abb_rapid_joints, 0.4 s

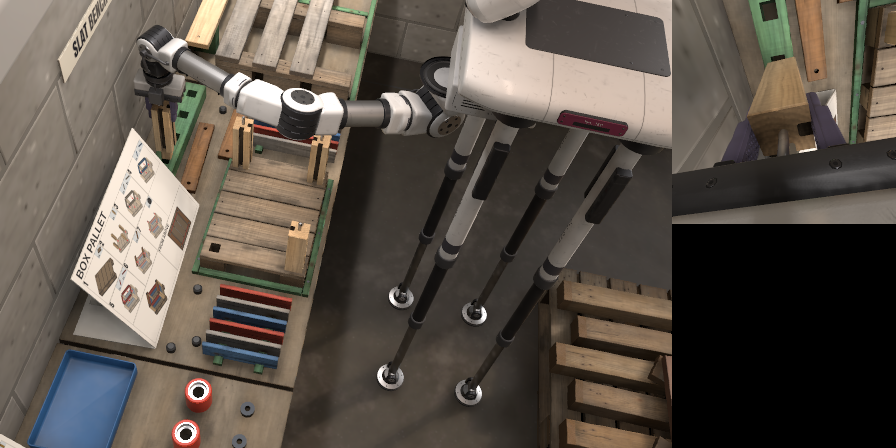R joints -36 102 96 59 77 91 64, 894 72 227, 0 0 -100, -100 -6 0, 44. Torso joints 684. Base. Camera 413 1269 1583, 0 -59 -81, -98 -17 12
MoveAbsJ [-35.5,102.1,96.4,58.5,76.6,90.9,64.4], vmax, fine, tool0;
g_MoveTo 43.8;
Set_torso [684.0];
Set_base [0.0,0.0,0.0];

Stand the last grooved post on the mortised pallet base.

MoveAbsJ [-53.3,106.6,94.4,82.2,73.1,88.4,34.7], vmax, fine, tool0;
g_MoveTo 33.8;
Set_base [0.0,-0.2,0.0];
